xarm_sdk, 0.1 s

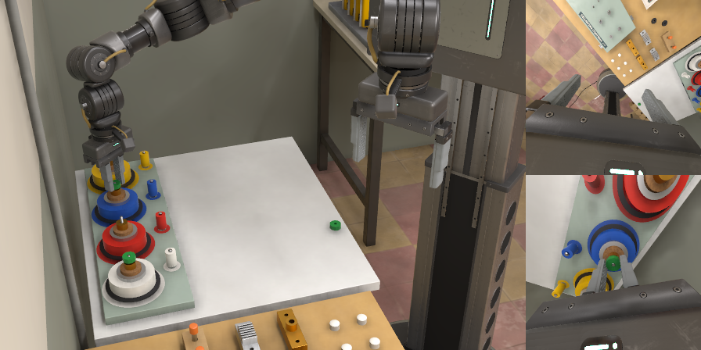R 496 -598 102, 0 0 -100, 100 3 0, 24. L 604 141 467, 0 0 -100, 0 -100 0, 110. Base. Camera 1431 542 1041, -66 -51 -54, -60 80 -3
right.set_servo_cartesian([496.4, -597.7, 101.6, -179.9, -0.1, 91.7])
right.set_gripper_position(186)
left.set_servo_cartesian([603.5, 141.5, 467.4, -180.0, 0.0, 0.0])
left.set_gripper_position(850)
base.move(0.0, 0.0, 0.0)

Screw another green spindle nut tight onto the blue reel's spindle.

right.set_servo_cartesian([495.6, -597.5, 102.3, -179.9, -0.1, 92.2])
right.set_gripper_position(93)
left.set_servo_cartesian([602.9, 141.8, 467.6, -180.0, 0.0, 0.0])
base.move(-0.1, 0.0, 0.0)
